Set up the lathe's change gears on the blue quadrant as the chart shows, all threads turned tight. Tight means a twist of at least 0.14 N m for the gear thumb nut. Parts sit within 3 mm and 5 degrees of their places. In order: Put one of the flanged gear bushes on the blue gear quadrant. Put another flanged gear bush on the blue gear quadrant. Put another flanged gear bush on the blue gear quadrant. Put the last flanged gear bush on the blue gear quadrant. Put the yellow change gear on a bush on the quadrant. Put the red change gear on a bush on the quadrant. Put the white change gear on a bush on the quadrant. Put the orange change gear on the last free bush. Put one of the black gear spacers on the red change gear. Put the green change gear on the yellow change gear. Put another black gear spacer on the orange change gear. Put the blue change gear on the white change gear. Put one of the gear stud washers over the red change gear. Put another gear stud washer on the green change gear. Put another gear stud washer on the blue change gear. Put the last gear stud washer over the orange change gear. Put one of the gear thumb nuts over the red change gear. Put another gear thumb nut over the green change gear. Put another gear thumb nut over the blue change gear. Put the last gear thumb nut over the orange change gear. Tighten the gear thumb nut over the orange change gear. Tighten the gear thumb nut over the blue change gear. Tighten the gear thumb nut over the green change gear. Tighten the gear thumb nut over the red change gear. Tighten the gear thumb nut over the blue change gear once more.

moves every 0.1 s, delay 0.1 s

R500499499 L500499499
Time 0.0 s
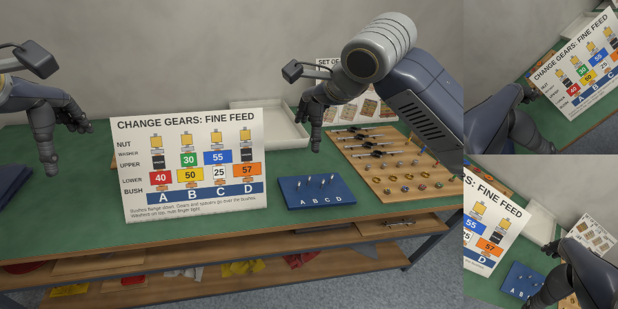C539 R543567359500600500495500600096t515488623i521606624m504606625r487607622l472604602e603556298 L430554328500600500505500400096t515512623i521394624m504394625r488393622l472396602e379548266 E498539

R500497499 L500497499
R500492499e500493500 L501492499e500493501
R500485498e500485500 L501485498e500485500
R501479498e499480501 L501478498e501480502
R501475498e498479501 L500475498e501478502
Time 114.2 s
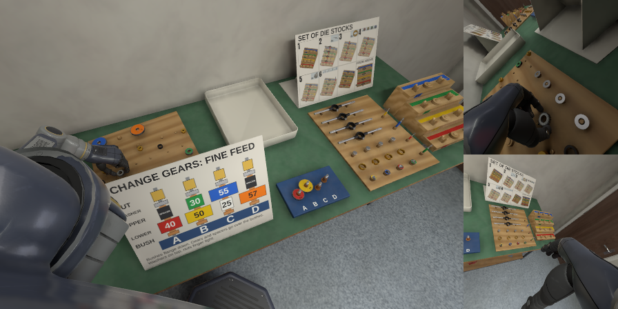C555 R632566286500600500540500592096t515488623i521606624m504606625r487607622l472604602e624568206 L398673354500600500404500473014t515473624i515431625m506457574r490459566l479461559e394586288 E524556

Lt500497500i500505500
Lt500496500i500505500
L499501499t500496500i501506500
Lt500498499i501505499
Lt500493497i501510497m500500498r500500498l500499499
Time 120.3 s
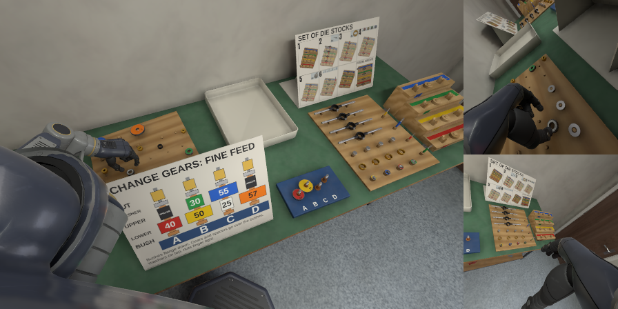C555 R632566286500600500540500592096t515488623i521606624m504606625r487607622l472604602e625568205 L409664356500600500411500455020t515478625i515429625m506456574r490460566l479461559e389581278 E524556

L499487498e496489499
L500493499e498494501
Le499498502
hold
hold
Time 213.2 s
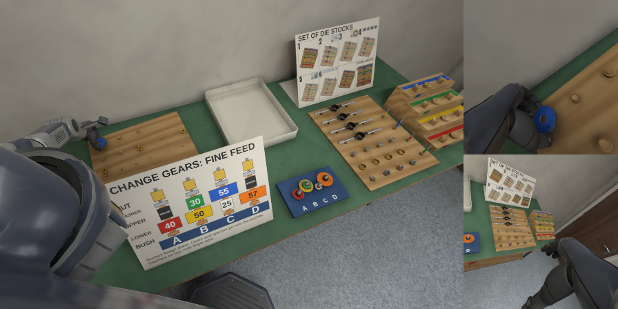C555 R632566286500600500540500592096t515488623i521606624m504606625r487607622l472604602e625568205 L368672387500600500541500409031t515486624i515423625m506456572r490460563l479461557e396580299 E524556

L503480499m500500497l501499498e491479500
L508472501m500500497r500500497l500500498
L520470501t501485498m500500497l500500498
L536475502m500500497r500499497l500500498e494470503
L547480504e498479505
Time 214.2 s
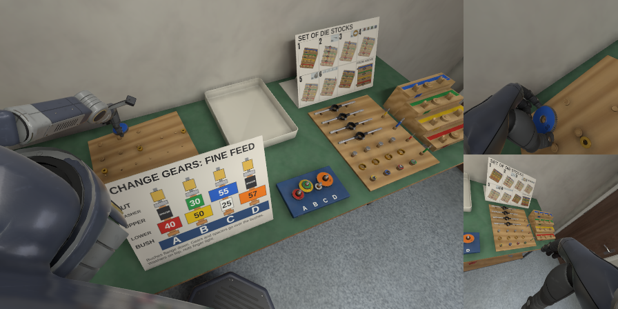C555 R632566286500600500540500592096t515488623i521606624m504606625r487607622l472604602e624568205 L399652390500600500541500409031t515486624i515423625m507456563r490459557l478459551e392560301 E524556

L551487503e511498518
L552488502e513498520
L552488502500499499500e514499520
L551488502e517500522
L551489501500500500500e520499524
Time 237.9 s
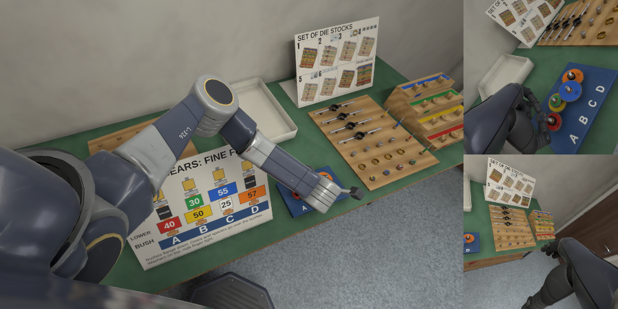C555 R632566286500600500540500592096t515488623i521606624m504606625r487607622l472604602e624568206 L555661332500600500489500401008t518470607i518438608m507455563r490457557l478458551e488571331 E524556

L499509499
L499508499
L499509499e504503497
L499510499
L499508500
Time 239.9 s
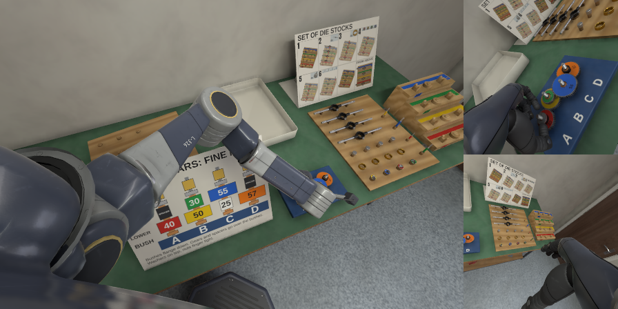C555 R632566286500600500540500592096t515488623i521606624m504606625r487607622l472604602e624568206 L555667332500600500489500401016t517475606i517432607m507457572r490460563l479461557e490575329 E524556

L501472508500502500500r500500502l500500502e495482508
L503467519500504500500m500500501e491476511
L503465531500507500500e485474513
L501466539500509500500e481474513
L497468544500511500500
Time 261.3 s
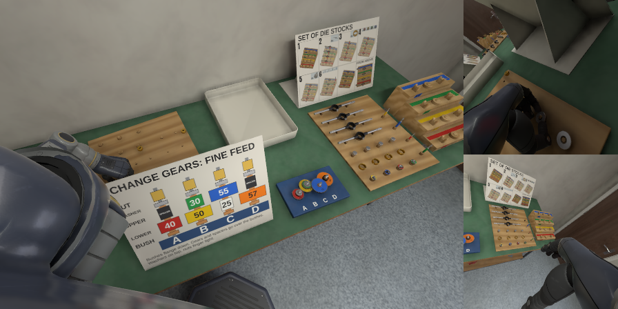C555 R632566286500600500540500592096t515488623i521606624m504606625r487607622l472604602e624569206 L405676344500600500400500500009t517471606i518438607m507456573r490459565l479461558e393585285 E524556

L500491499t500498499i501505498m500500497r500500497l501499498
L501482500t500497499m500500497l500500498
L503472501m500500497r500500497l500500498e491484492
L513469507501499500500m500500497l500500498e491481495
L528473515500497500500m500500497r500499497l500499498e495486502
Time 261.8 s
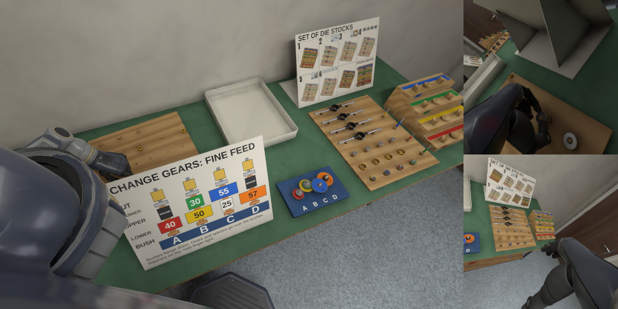C555 R632566286500600500540500592096t515488623i521606624m504606625r487607622l472604602e625569206 L406669344500600500400500500008t518470607i518438608m507456568r490460561l479461555e390581283 E524556

L539478521500495500500e499491509
L543481523500495500500m500499497r500499498l500499498e501493513
L543482522500495500500e502492515
L544483521500494500500e504494517
L544484520501494499500r500499499l500499499e505494519
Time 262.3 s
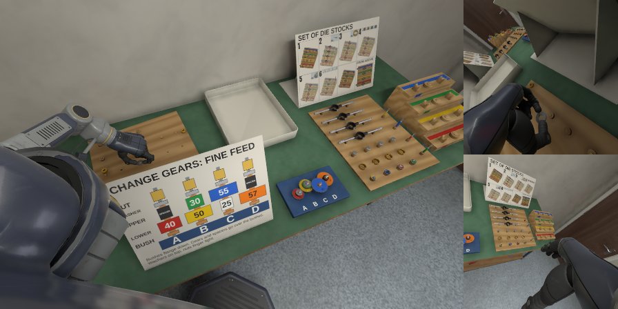C555 R632566286500600500540500592096t515488623i521606624m504606625r487607622l472604602e624569206 L425656355500600500400499492008t518470607i518439608m507455563r490458557l478459552e389575288 E524556

L544484519501494499500
L545485519500494500500
L546485519500494500500
L546485518501494500500e511490525
L546485516501493499500e513488527
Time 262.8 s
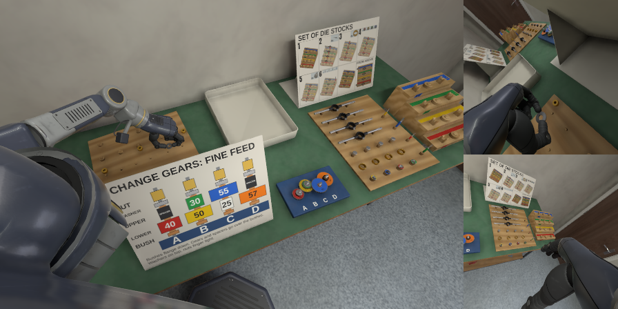C555 R632566286500600500540500592096t515488623i521606624m504606625r487607622l472604602e624569206 L450648367500600499402499481008t518470607i518439608m507455563r490458556l478458551e393571300 E524556

L546485514501493499500
L547485514500493500500
L547485513500492500500e521485530
L548486511501492500500e524483530
L548487509501492500500e527482529
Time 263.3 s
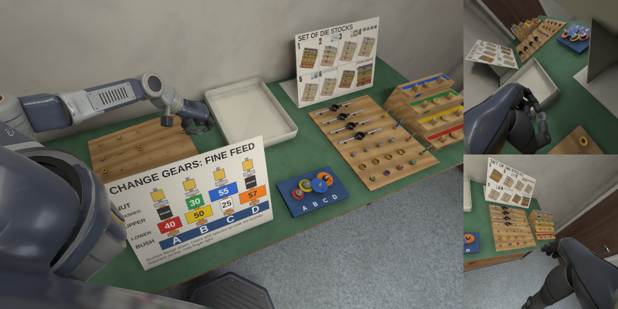C555 R632566286500600500540500592096t515488623i521606624m504606625r487607622l472604602e624569206 L476640375500600499405499468008t518470607i518439608m507455563r490458556l478458551e402564315 E524556

L549487508501491499500e532479530
L549487506500491499500e534475528
L549488503500490500500e540473527
L550489501501490500500e544473524
L550491498501489500500e549473521
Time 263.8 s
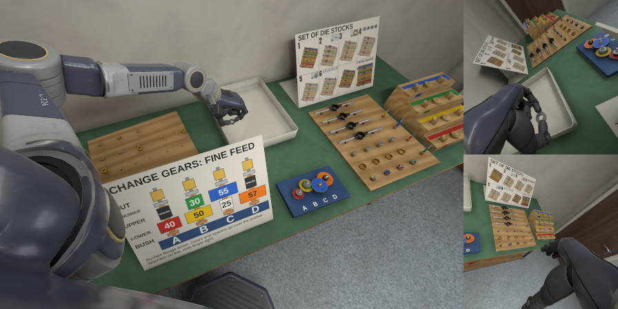C555 R632566285500600500540500592096t515488623i521606624m504606625r487607622l472604602e624568205 L503634380500600499412499453008t518470607i518439608m507455563r490458556l478458551e420551331 E524556

L550493495500489500500e555471517
L550494491500488499500e552479512
L549497487500487499500e548494509
L547501483500487500500e547500506
L545505479501487500500e547503503
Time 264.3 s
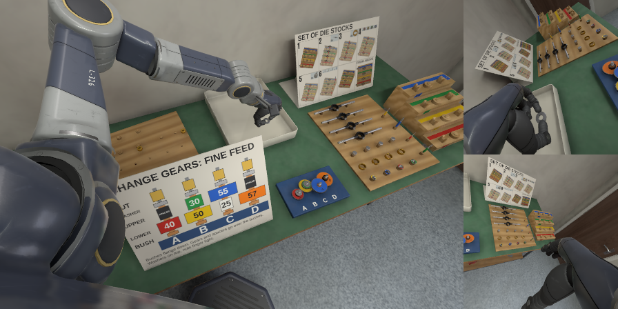C555 R632566285500600500540500592096t515488623i521606624m504606625r487607622l472604602e624569205 L531631376500600500424500436008t518470607i518438608m507455563r490458556l478458551e446539339 E524556

L543509476501486499500e545510501
L540513473500486499500e543515499
L537516470500487500500e544518496
L533520468500487500500e543521493
L530523467500488499500e543524490
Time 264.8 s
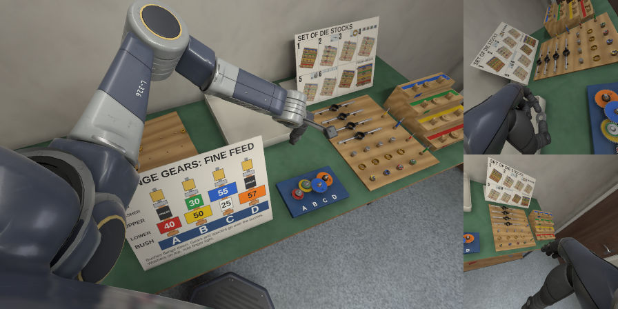C555 R632566285500600500540500592096t515488623i521606624m504606625r487607622l472604602e624569205 L554637363499600500441500419008t518470607i518438608m507455563r490458556l478458551e471545339 E524556

Re500500500 L527526466501488499500e542525486
L525528466501489500500t499497497i501504499r500499499e540528483
L521528469500490500500e536526481
L516524474500492500500e531521481
L511518481500494500500
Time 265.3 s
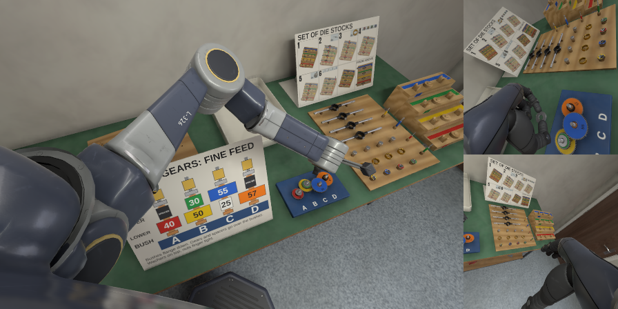C555 R632566285500600500540500592096t515488623i521606624m504606625r487607622l472604602e624568206 L569651346500600500460500408008t517469607i518438608m507455563r490457556l478458551e492558331 E524556

L507514486500496500500
L503508491500498499500
L500503496
hold
L499499500
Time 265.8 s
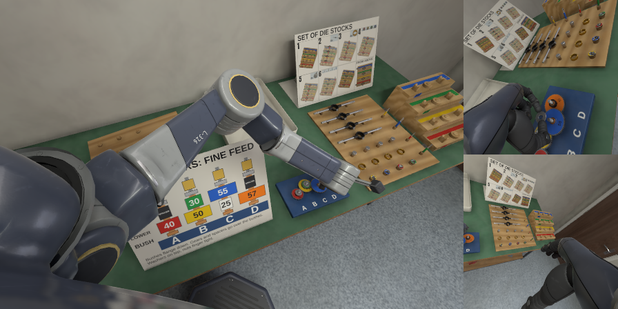C555 R632566286500600500540500592096t515488623i521606624m504606625r487607622l472604602e624569206 L574658339500600500466500406008t517469606i518438609m507455563r490457556l478458551e499564326 E524556

hold
L500502499
L500508499
L500512499
L499512499
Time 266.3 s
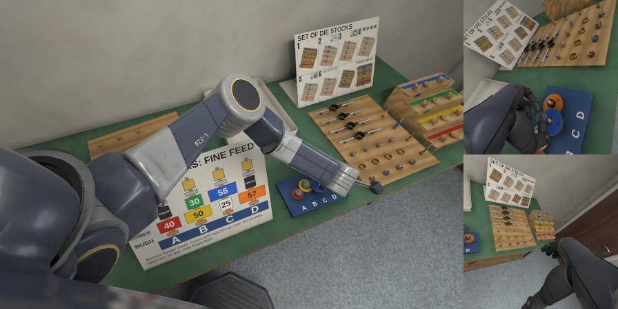C555 R632566286500600500540500592096t515488623i521606624m504606625r487607622l472604602e624569206 L574661339500600500466500406008t517469606i518438609m507455563r490457556l478458551e499565326 E524556

L499510499
L498508499
L499508500
L499510500
L499509499
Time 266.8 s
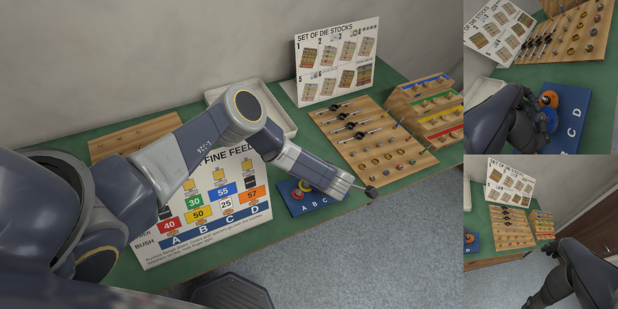C555 R632566286500600500540500592096t515488623i521606624m504606625r487607622l472604602e624568206 L574667339500600500466500406008t517469606i518438609m507455563r490457556l478458551e501570324 E524556

L499506499
Lt500499499i500506497
hold
hold
Lt500499499i501503499
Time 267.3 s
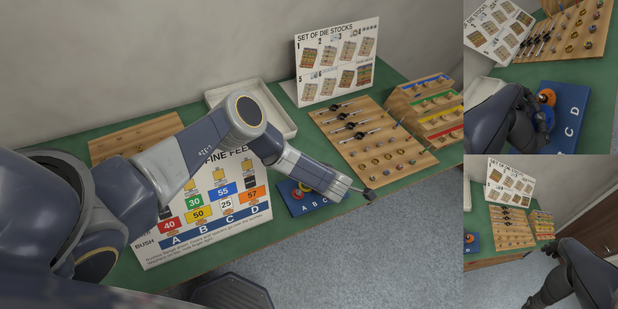C555 R632566286500600500540500592096t515488623i521606624m504606625r487607622l472604602e624569206 L574669339500600500466500406008t517469606i518438608m507455563r490457556l478458551e501572323 E524556

Lt500499500i501500500
Lt500501500i500498500
Lt500503500i500497500
Lt499505500i499496500
Lt500504500i499495500m500501504r500501502l500501501
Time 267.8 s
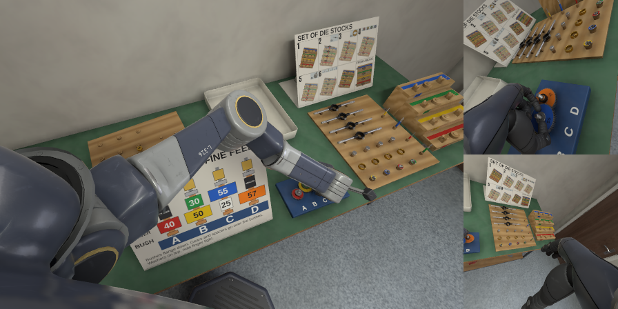C555 R632566286500600500540500592096t515488623i521606624m504606625r487607622l472604602e624569206 L574669339500600500466500406011t517471606i518435609m507455563r490457556l478458551e501572323 E524556

Lm500501506r500502506l501502505
Li500498499m500500506r500501504l500501504
L499496500i500500499m499500506r500503504l501502504e503496499
L499490500m499500505r500502504l501502503
L497480502500498500500l501501503
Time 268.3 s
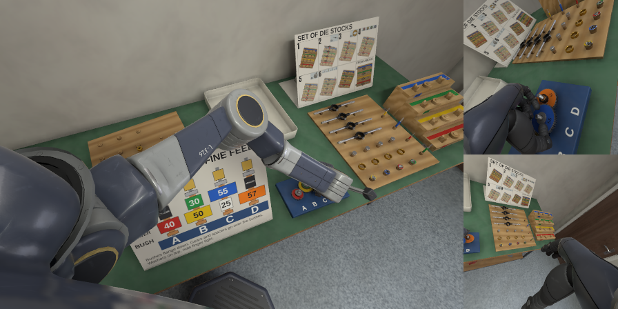C555 R632566286500600500540500592096t515488623i521606624m504606625r487607622l472604602e624569206 L574668339500600500466500406016t517474606i517431608m506456571r490460562l478461556e501572323 E524556

L494471507500496500500m500500502
L489468516500492500500r500500502l500500501e492480511
L482469526500487500500l500500501e489480512
L477471533500484500500r500499501e487485512
L474474534500483500500l500499501e486487511
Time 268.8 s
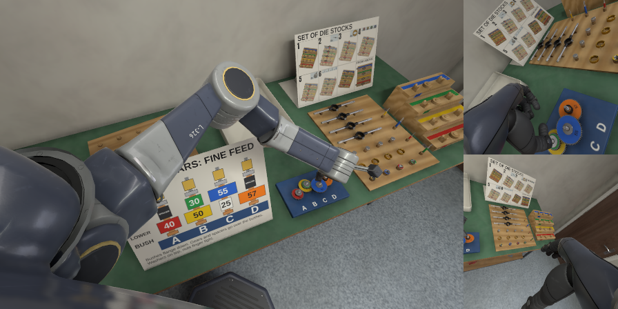C555 R632566286500600500540500592096t515488623i521606624m504606625r487607622l472604602e624568206 L569653348500600500481500402016t517474606i517431608m506456574r490461565l479462559e497562328 E524556

L472477533500483500500e485488510
L470479533500483500500e485489509
L467480532500483500500
L465481530500482500500
L462484527500482501500
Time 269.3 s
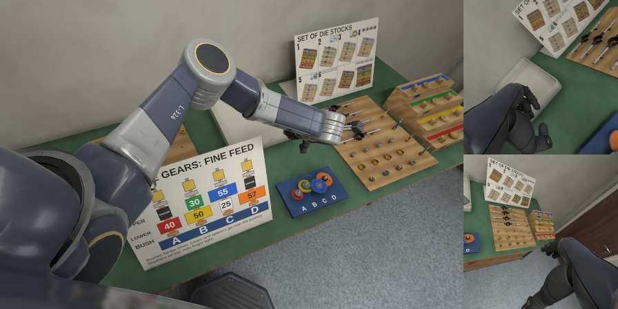C555 R632567286500600500540500592096t515488623i521606624m504606625r487607622l472604602e623569205 L553642366501600500514500401016t517474606i517431608m506456574r490460566l479461560e487556334 E524556

L460485526500483501500e482491508
L458487523500483500500e479491507
L456488520500483500500e477493507
Re500498500 L454491517500483500500e476493506
L452493513500483500500e474495505
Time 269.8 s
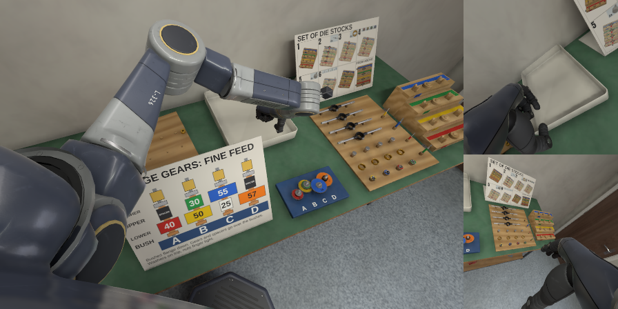C555 R632567285500600500540500592096t515488623i521606624m504606625r487607622l472604602e624569205 L531635379500600500545500411016t517474606i517431608m506456574r490460566l479461560e474551338 E524556

L450495509500483500500e471495504
L449497506500483500500e472495503
L448500502500483501500e473498502
L448502498500484501500e469498500
L448503496500484500500e468498499
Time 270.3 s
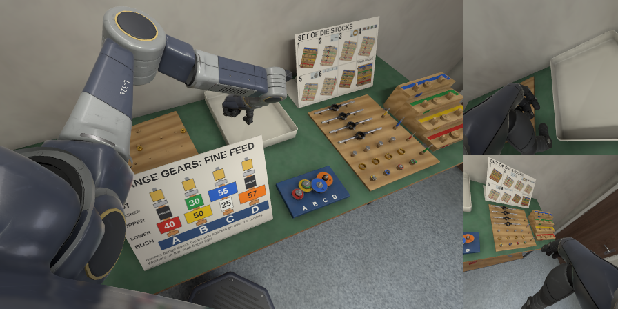C555 R632566285500600500540500592096t515488623i521606624m504606625r487607622l472604602e624568205 L504633383500600500571500430016t517474606i517431608m506456574r490460566l479461560e459547340 E524556

L449505493500484500500e470499498
L449507490500484500500e472500497
L450509487500483500500e470502495
L451508486499483500500e471503494
L451510485499484500500e472504493
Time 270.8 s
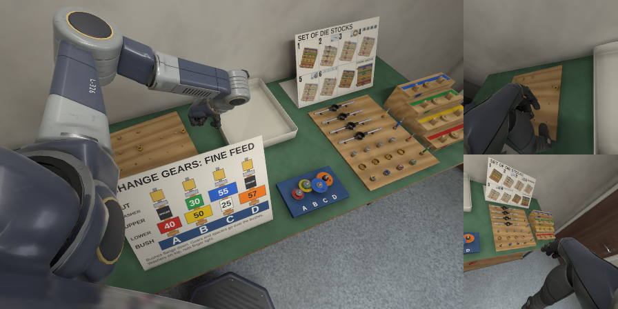C555 R632566285500600500540500592096t515488623i521606624m504606625r487607622l472604602e624568205 L477636378500600501589500455016t517474606i517431608m506456574r490460566l479461560e441546339 E524556

L452511483500484500500e471503491
L453512481500484500500e472505490
L454512480500484501500e473506489
L454512480500483501500e470513486
L455513479500483500500e468518482
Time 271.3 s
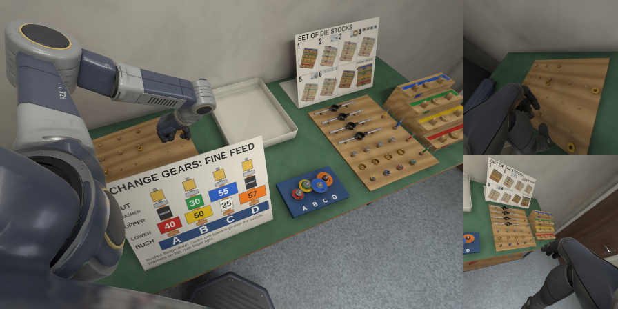C555 R632566285500600500540500592096t515488623i521606624m504606625r487607622l472604602e624569205 L451643369500600501599500484016t517474606i517431608m506456574r490460566l479461560e425548333 E524556

L456514478500483500500e468516480
L457514478500483500500e469519477
L458514478500483500500e472520476
L459515477500483500500
L459516476500483500500e476518473
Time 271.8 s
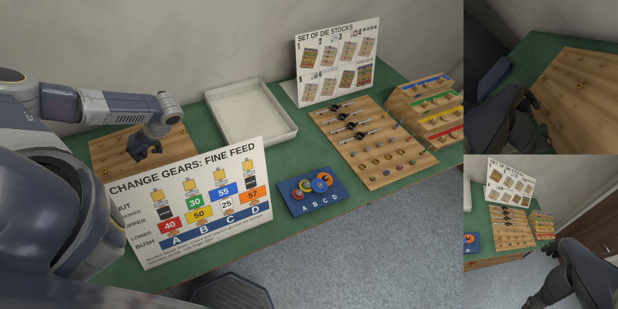C555 R632566286500600500540500592096t515488623i521606624m504606625r487607622l472604602e624568205 L428651357500600501599500517016t517474606i517431608m506456574r490460566l479461560e407558321 E524556

L460515476500482500500e478519472
L461515476500482500500e481517472
L461515477500482500500e483519470
L461516476500482500500e486518471
L465515477500484500500
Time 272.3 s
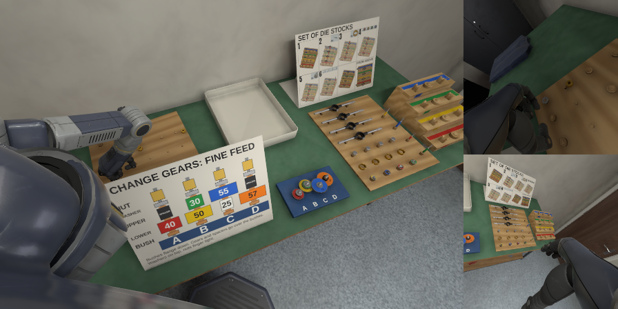C555 R632566286500600500540500592096t515488623i521606624m504606625r487607622l472604602e624568205 L406660344500600500587499549016t517474606i517431608m506456574r490460566l479461560e395567305 E524556

L471512481500487500500
L478509486500490501500
L485506490500493501500
L491503493500496500500
hold
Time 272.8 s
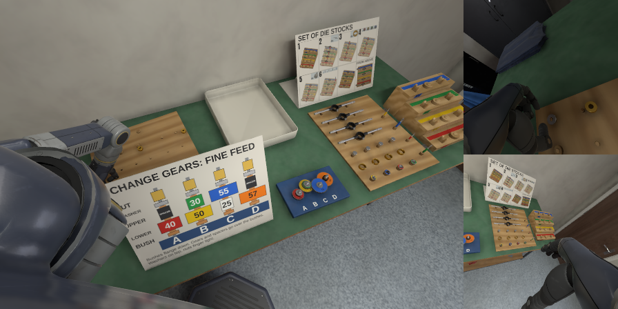C555 R632566286500600500540500592096t515488623i521606624m504606625r487607622l472604602e624568205 L394665336500600501576500566016t517474606i517431608m506456574r490460566l479461560e391572295 E524556

hold
hold
L500506500t500502500i500498500
L500513500
L501516500
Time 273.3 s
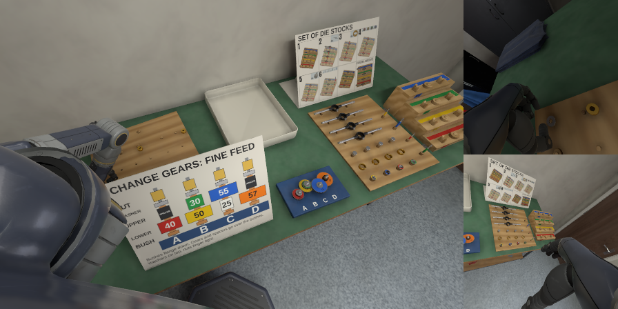C555 R632566286500600500540500592096t515488623i521606624m504606625r487607622l472604602e624568206 L393667336500600500575500566017t517476606i517430608m506456574r490460566l479461560e391572295 E524556

L500515500
L500514499e505514500
L500511499500500500500e505515498
L500508499
L500505499
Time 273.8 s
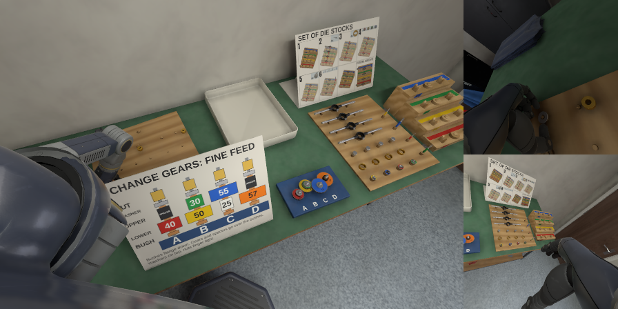C555 R632566286500600500540500592096t515488623i521606624m504606625r487607622l472604602e624568205 L393675336500600500575500566019t517476606i517429608m506456574r490460566l479461560e394579295 E524556

hold
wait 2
L499500500t500495500i500505500
hold
L500500499i500505500
Li501505500
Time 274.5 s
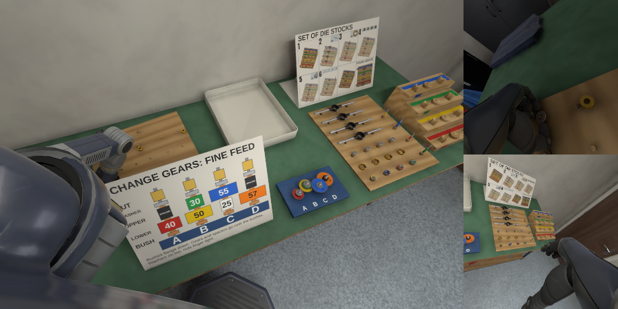C555 R632566286500600500540500592096t515488623i521606624m504606625r487607622l472604602e624568205 L393676336500600500575500566013t517473606i517433608m506456574r490460566l479461560e394581295 E524556

Li501505500
L500499499t501498500i501505500
Lt500497500i500503500
Lt500500499i500502499
Lt500498498i500504497m500500497r500500498l500500498
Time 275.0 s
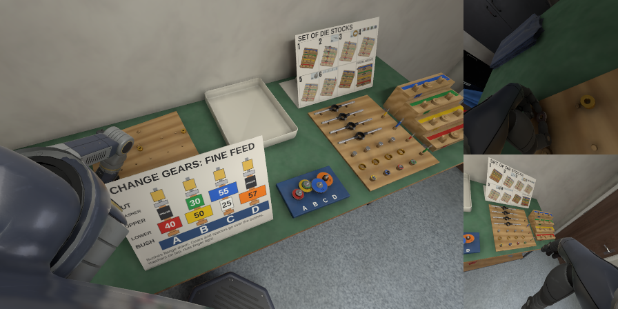C555 R632566286500600500540500592096t515488623i521606624m504606625r487607622l472604602e624568205 L393676336500600500575500566008t517471607i518438609m506456574r490460566l479461560e394580295 E524556

Lr500500497
L500497499t501496499i501504498m500500497l501500497
L500490499i501505499m500500497r500500497
L501481500500501500500t500496498i501505498m500500497r500500497l501499498
L504472502500502500500m500500497r500500497l500500498
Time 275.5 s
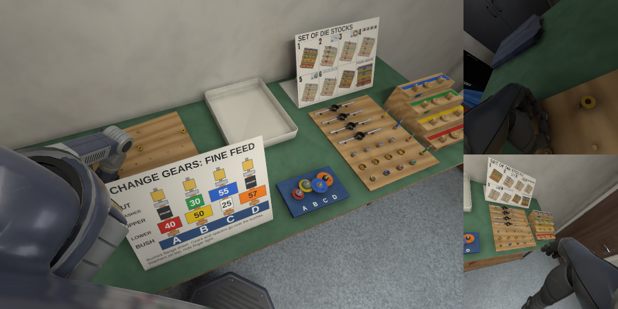C555 R632566286500600500540500592096t515488623i521606624m504606625r487607622l472604602e624568205 L393674336500600500575500566008t518470607i518439608m506456570r490460562l479461556e394579295 E524556

L514470507500505500500
L527473515500510500500m500500497r500500497l500500498e503486517
L538478521500514500500e509489526
L542482524500516500500m500500497r499499498l500499498e513493528
L542484523500516500500e516495529
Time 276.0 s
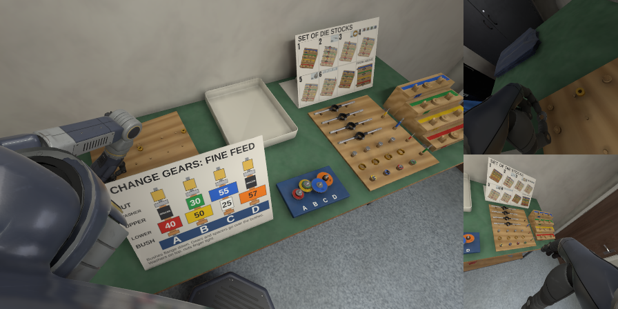C555 R632566286500600500540500592096t515488623i521606624m504606625r487607622l472604602e625568206 L404660343500600500584500554007t518470607i518439608m506456566r491460558l479460553e394572300 E524556

L541485522500516500500
L542486522500516500500m500499499r500499499l500499499
L542486521500516500500
L543487521500516500500e525495528
L543487521500516500500r500498499e526493527
